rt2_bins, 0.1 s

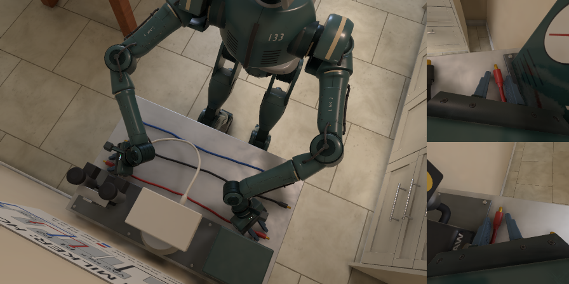R 602 -322 16, 28 -65 -71, -91 -40 1, 32. L 601 263 16, 29 66 -70, 92 -39 1, 32. Base. Camera 706 130 1072, -30 -13 -94, -42 91 0

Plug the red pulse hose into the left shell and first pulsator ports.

0 128 128 128 128 128 128 180 128 128 128 128 128 128 181 128 128 128
